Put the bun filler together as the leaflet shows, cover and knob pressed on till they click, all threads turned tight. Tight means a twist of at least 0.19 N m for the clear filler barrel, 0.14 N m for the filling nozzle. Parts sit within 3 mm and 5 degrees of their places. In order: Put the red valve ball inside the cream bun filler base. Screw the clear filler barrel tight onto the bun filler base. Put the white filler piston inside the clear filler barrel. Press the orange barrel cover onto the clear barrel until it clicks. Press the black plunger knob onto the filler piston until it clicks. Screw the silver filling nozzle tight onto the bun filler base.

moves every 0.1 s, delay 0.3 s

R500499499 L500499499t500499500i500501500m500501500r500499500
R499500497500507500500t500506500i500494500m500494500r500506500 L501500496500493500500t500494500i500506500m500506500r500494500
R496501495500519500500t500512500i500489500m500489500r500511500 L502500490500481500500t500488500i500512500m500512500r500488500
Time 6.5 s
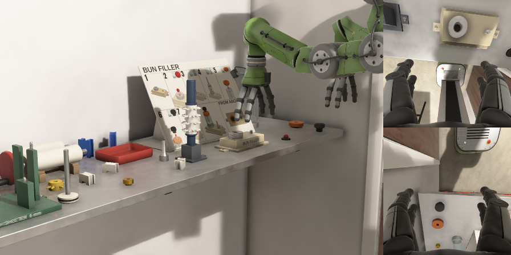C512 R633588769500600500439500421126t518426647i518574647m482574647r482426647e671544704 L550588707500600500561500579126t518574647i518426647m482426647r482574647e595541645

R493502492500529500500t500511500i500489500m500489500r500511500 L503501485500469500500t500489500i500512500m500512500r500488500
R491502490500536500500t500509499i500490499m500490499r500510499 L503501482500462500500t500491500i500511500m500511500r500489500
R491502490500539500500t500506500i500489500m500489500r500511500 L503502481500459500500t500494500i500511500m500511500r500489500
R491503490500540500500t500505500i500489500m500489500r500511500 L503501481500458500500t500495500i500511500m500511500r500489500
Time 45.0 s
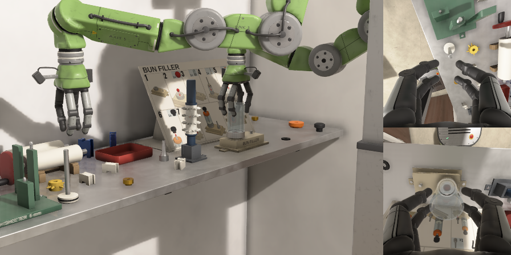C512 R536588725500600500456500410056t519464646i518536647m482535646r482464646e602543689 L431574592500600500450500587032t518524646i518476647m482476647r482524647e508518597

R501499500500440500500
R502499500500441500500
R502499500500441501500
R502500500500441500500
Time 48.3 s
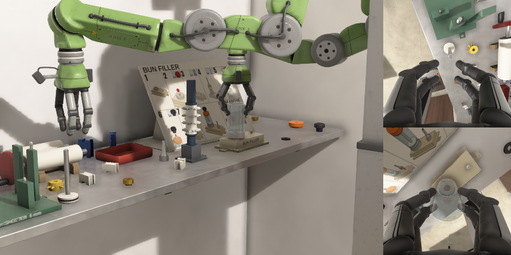C512 R537589726500600500599500487040t519472646i518528646m482530646r482471646e604538688 L431574592500600500450500587032t518524646i518476647m482476647r482524647e508518597

R501499500500559500500
R501499500500560500500
R501499500500559500500
R501499500500559500500
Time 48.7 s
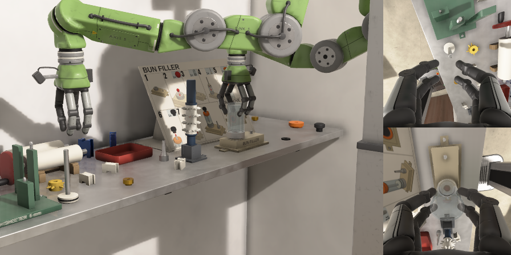C512 R537589726500600500555500416040t519472646i518529646m482530646r482471646e603542689 L431574592500600500450500587032t518524646i518476647m482476647r482524647e508518597

R500499500500559500500
R500499500500559500500
R501499500500559500500
R501499500500559500500
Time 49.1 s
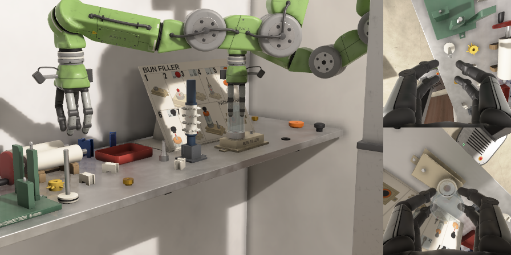C512 R537589725500600500473500404041t519472646i518528646m482529646r482471646e602546689 L431574592500600500450500587032t518524646i518476647m482476647r482524647e508518597

R500499500500559500500e498503501
R500499500500559500500
R501499501500560500500e498501501
R501499501500559500500e499501501
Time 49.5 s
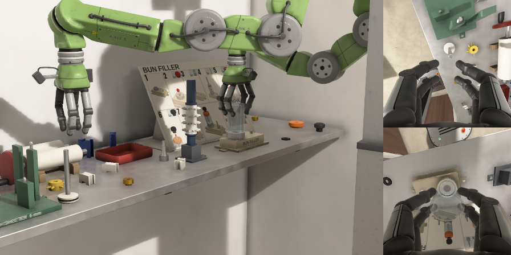C512 R537589725500600500405500467040t519472646i518528646m482529646r482471646e601549690 L431574592500600500450500587032t518524646i518476647m482476647r482524647e508518597

R501499501500557500500e499499501
R501499500500550500500
R501499500500539501500
R501499500500522501500
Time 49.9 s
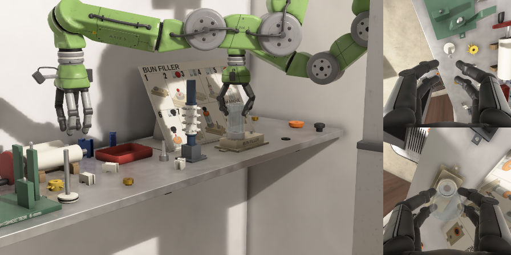C512 R536589725500600500412500548040t519472646i518528646m482529646r482471646e601550690 L431574592500600500450500587032t518524646i518476647m482476647r482524647e508518597

R501499500500508500500
hold
hold
Rt499508498i500489497m500488497r500513497
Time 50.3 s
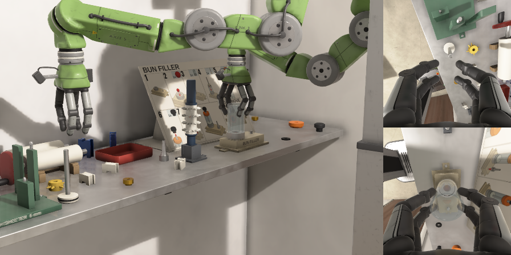C512 R536589725500600500429500570040t519472646i518528646m482529646r482471646e601551690 L431574592500600500450500587032t518524646i518476647m482476647r482524647e508518597

Rt500503499i500496499m500496499r500504499
R502499501500499500500t500499500i500501500m500501500r500499500
R502499501500496500500t500499500i500501500m500501500r500499500
R501498500500484500500t500498500i500502500m500502500r500499500
R502498500500470500500t500498500i500502500m500502500r500498500
R502498500500456500500t500495500i500505500m500505500r500496500
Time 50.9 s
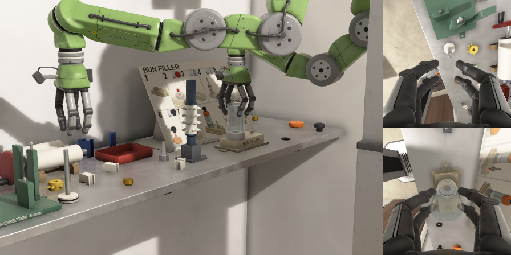C512 R536589725500600500428500569044t519470646i518530646m482531646r482469646e601551690 L431574592500600500450500587032t518524646i518476647m482476647r482524647e508518597

R502499501499447500500i500505500r500496500
R501499500499442500500r500497500
R502500500500441500500r500499500
R502500500500440500500
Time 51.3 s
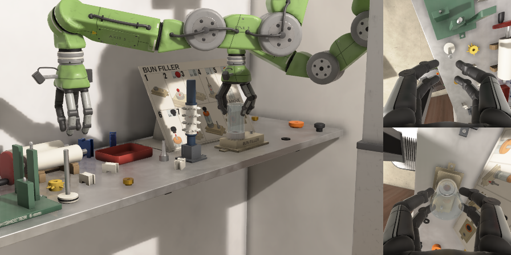C512 R536588725500600500404500527051t519466646i518533646m482534646r482466646e601549690 L431574592500600500450500587032t518524646i518476647m482476647r482524647e508518597

R501499500500440500500
R501499500500441501500
R501499500500441501500
R502500500500441500500
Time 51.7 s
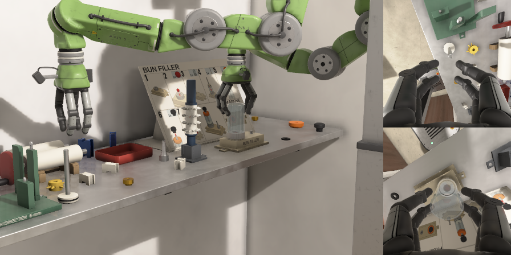C512 R536588726500600500416500445055t519464646i518535646m482536646r482464646e602545689 L431574592500600500450500587032t518524646i518476647m482476647r482524647e508518597

R502500500500441500500
R502500500500441500500
R501499500500440500500
R502499500500441500500
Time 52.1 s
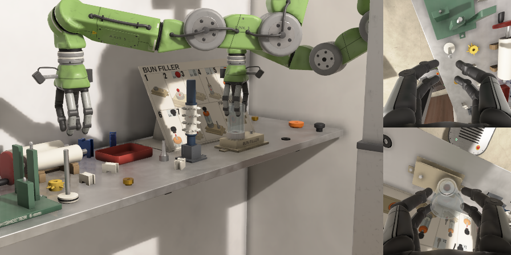C512 R536589725500600500497500400055t519464646i518535646m482536646r482464646e603542689 L431574592500600500450500587032t518524646i518476647m482476647r482524647e508518597

R502499500500441501500
R502500500500441501500
R501500500500441500500
R501500500500441500500
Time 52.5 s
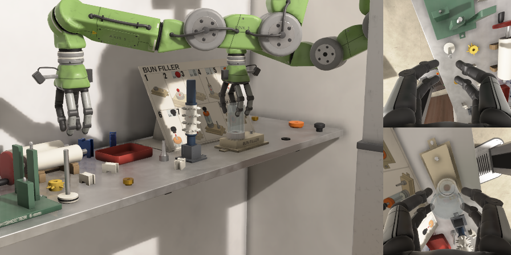C512 R536588725500600500566500425055t519464646i518535646m482536646r482464646e603538689 L431574592500600500450500587032t518524646i518476647m482476647r482524647e508518597

R501499500500440501500
R502499501500440501500
R502499500500442500500
R502499500500451500500e499498500
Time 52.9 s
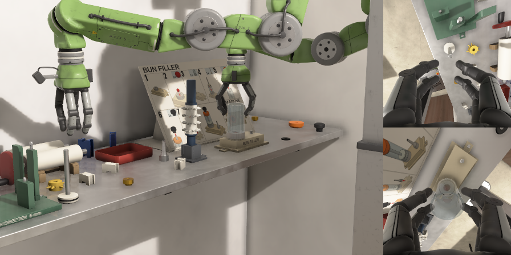C512 R536589725500600500600500502055t519464646i518535646m482536646r482464646e604535688 L431574592500600500450500587032t518524646i518476647m482476647r482524647e508518597

R502500500500462500500
R501500500500478501500
hold
R502500500500499500500
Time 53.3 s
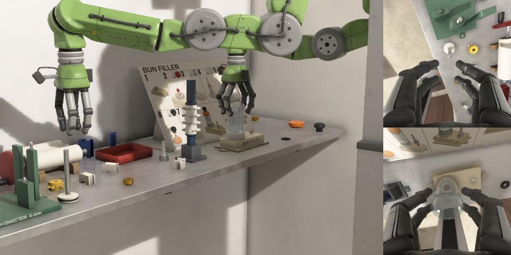C512 R537589725500600500567500574055t519464646i518535646m482536646r482464646e604533688 L431575592500600500450500587032t518524646i518476647m482476647r482524647e508518597

hold
hold
Rt499502500i500498500m500497500r500503500
R501499500500501500500t499505500i500496500m500495500r500505500
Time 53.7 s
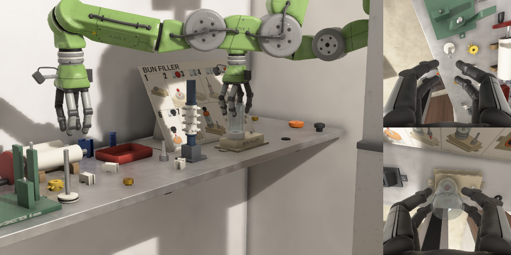C512 R536588725500600500561500579055t519464646i518535646m482536646r482464646e604533688 L431574592500600500450500587032t518524646i518476647m482476647r482524647e508518597

R501499500500502500500i500496500
Rt500505500i500495500m500495500r500505500
R502500500500501500500t500504500i500496500m500495500r500505500
R502500500500501500500t500504500i500496500m500501500r500505500
R502500500500502500500t500502500i500498500m500497500r500503500
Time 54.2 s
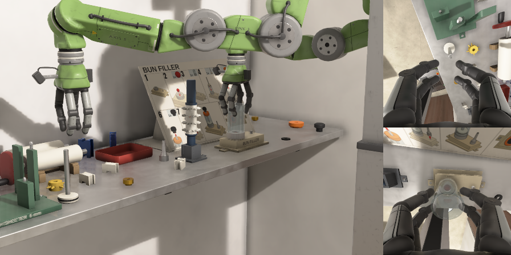C512 R536588725500600500562500578046t518469646i518532646m482532646r482469647e604533688 L431574592500600500450500587032t518524646i518476647m482476647r482524647e508518597

R502500500500504500500t500506499i500491498m500490498r500509498
R502500501500515500500t500510497i500484496m500483496r500515496
R502500501500529501500t500512496i500483495m500482495r500517495
R501500500500543501500t500511497i500484496
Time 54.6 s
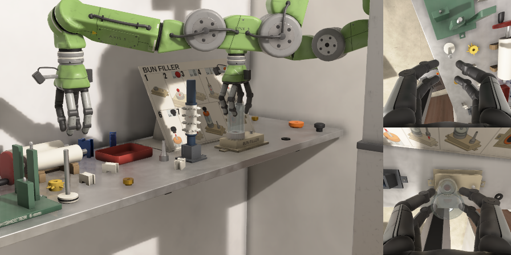C512 R536588725500600500565500576044t518471647i518531646m482531647r482471647e604533688 L431574592500600500450500587032t518524646i518476647m482476647r482524647e508518597

R501499500500552500500m500484496
R501499500500557500500
R501500500500558500500
R501499500500558500500
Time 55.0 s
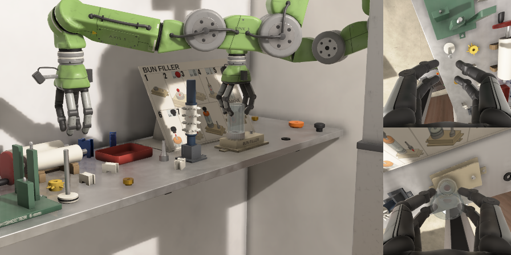C512 R536589725500600500598500520042t518471646i518529646m482529646r482471646e604536688 L431574592500600500450500587032t518524646i518476647m482476647r482524647e508518597

R501499500500558500500
R501500500500558500500
R501499500500558500500
R501499500500559500500
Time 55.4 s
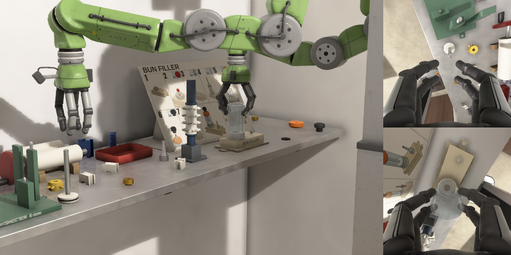C512 R536589725500600500586500449042t518471646i518529646m482530646r482472646e603540689 L431574592500600500450500587032t518524646i518476647m482476647r482524647e508518597

R501500500500558500500
R501500500500558500500
R501499500500558500500
R501499500500558500500
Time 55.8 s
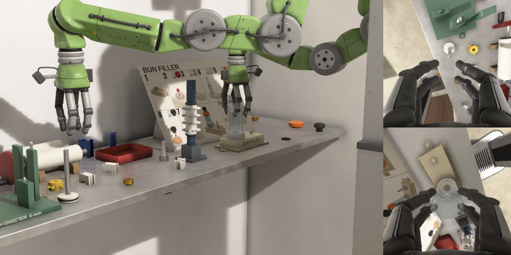C512 R537589726500600500508500400042t518471646i518529646m482529646r482472646e603544689 L431574592500600500450500587032t518524646i518476647m482476647r482524647e508518597

R501500500500558500500
R501499500500558500500
R501499500500559500500
R501500500500559501500e498503501
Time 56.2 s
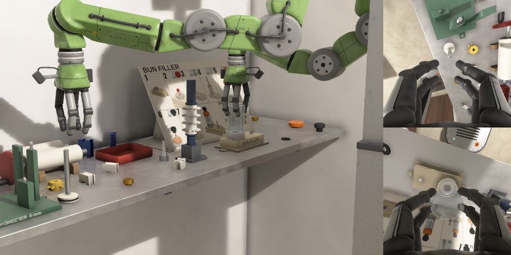C512 R537589725500600500439500420042t518471646i518529646m482529646r482472646e602548689 L431574592500600500450500587032t518524646i518476647m482476647r482524647e508518597

R501499500500557501500
R501499500500548500500e498500501
R501499500500540500500e498498501
R501499500500536500500
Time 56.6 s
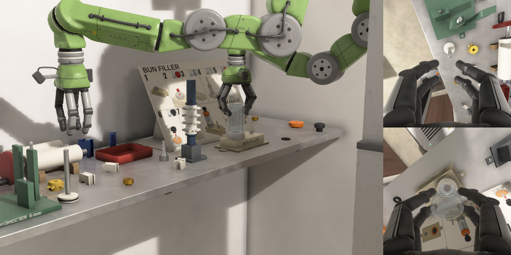C512 R537589725500600500400500502042t518471646i518529646m482529646r482471646e601550690 L431574592500600500450500587032t518524646i518476647m482476647r482524647e508518597

R501499500500535501500e499499501 Le499501500
R501499500500534501500
R501499500500532500500
R501499500500521500500
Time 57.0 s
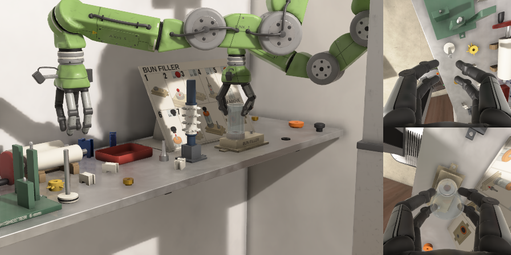C512 R537589725500600500411500545041t518471646i518528646m482529646r482471646e601550690 L431574592500600500450500587032t518524646i518476647m482476647r482524647e508518597

R501499500500510500500
hold
hold
Rt500508498i500490498m500489497r500512497 L500508502t500498500i500503500m500503500r500497500
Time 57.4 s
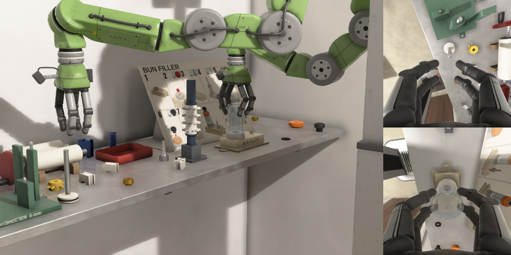C512 R537589725500600500428500569040t518471646i518528646m482529646r482472646e601551690 L431574592500600500450500587032t518524646i518476647m482476647r482524647e508518597

R501498500500504500500t500503499i500497499m500496499r500504499 L498519504500501500500t500496499i500506498m500506498r500494498
Rt500499500i500501500m500501500r500499500 L498528505t500485495i500523492m500523492r500477492
R501498500500504500500t500499500i500501500m500501500r500499500 L499530504499501501500t500499500i500502500m500502500r500498500
R501499500500504501500t500498500i500501500m500502500r500499500 L500526502t500489496i500516494m500516494r500484494
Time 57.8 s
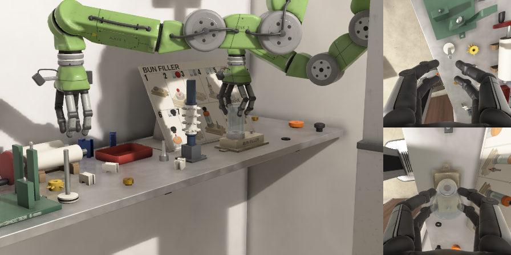C512 R537589725500600500428500569042t518471646i518529646m482530646r482471646e601551690 L430580593500600500451500587025t518521646i518480646m482480646r482520646e507519597

R501497500t500498500i500502500m500502500r500499500 L501518500t500506503i500490504m500490504r500510504
R501487500500502500500t500495500i500506500m500505500r500494500 L502508499i500491503
R502477501t500492500i500511500m500508500r500490500 Lt500507503i500488504
R504473504i500509500r500490500 Lt500503501i500495501
